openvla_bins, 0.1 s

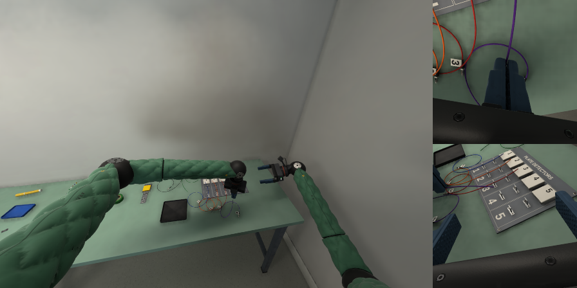R 277 192 900, -93 22 29, 14 -51 85, 110. L 99 295 820, -1 83 56, 95 18 -25, 2. Base. Camera 758, 0 -86 -52

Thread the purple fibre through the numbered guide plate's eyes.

128 128 128 128 128 128 255 130 136 134 128 128 128 11 128 128 128
